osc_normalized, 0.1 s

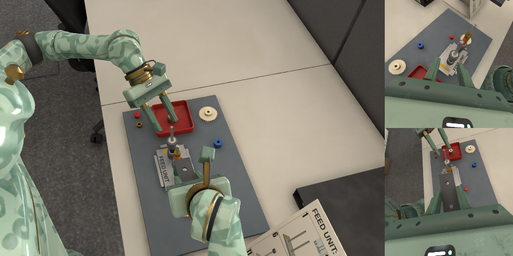R 472 -96 198, 23 67 -71, 95 -33 0, 35. L 538 101 132, 9 -71 -70, -99 -11 -1, 41. Camera 264 -371 866, 35 46 -81, 82 -57 3

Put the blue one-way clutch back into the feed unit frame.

[0.002, -0.002, -0.001, 0.000, 0.000, 0.000, 1.00, 0.131, -0.055, 0.001, 0.000, 0.000, 0.000, 0.33]
